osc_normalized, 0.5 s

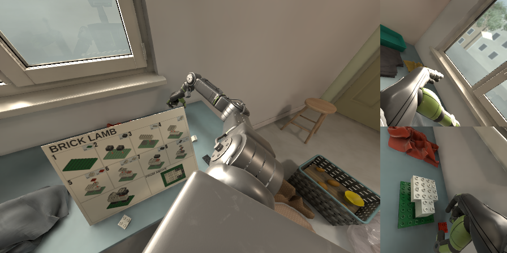R 475 -595 801, 3 -7 -100, 92 39 0, 27, tips 16 18 106, 16 76 108, 7 43 74, -10 40 66, -22 39 60. L 511 202 1087, 62 -77 -12, -78 -63 -2, 96, tips 15 12 123, 21 -106 124, 4 -106 125, -13 -107 122, -28 -104 102. Head -59 44. Camera 64 -72 1281, 37 -61 -70, -86 -52 0

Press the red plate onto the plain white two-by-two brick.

[0.079, -0.104, -0.065, -0.265, -0.167, 0.436, 0.43, 0.000, 0.000, 0.000, 0.000, 0.000, 0.000, 0.000, 0.000, 0.000, 0.000, 0.000, 0.000, 0.000, 0.000, 0.000, 0.000, 0.000, 0.000, 0.000, 0.000, 0.000, -1.00, 0.000, 0.000, 0.000, 0.000, 0.000, 0.000, 0.000, 0.000, 0.000, 0.000, 0.000, 0.000, 0.000, 0.000, 0.000, 0.000, 0.000]
